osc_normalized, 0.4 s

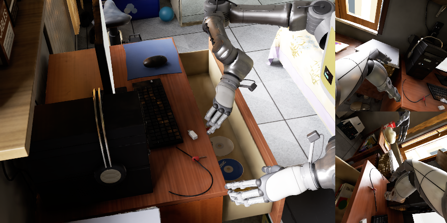R 586 62 922, 57 9 -82, 24 93 27, 24, tips 14 23 134, 16 78 135, 7 47 80, -11 43 71. L 566 374 1021, 37 -71 -60, -89 -45 -3, 104, tips 9 10 133, 25 -112 135, 6 -113 135, -11 -113 131. Camera 842 1029 1852, -9 -75 -65, -98 17 -6

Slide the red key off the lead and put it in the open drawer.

[0.050, 0.144, -0.236, -0.338, -0.128, 0.230, 0.54, 0.000, 0.000, 0.000, 0.000, 0.000, 0.000, 0.000, 0.000, 0.000, 0.000, 0.000, 0.000, 0.001, 0.002, -0.001, 0.000, 0.000, 0.000, -1.00, 0.000, 0.000, 0.000, 0.000, 0.000, 0.000, 0.000, 0.000, 0.000, 0.000, 0.000, 0.000]
